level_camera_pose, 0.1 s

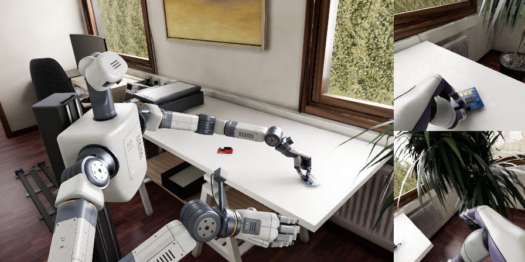R 149 531 588, 41 57 71, 88 -5 -46, 96, tips 15 -12 123, 21 106 124, 4 106 125, -13 107 122, -28 104 102. L 418 762 1090, 10 88 -46, -97 -1 -23, 0, tips 15 -36 124, 17 -54 125, 6 -45 63, -10 -43 56, -22 -42 51. Base. Camera 1526, -3 42 91, 100 7 0
R537633397541557571588495454096t500500500i500500500m500500500r500500500l500500500 L605690523510588454403499477000t500500500i500500500m500500500r500500500l500500500 B500500500

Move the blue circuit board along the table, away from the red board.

L605692523510588454403500477000t500498500i500502500
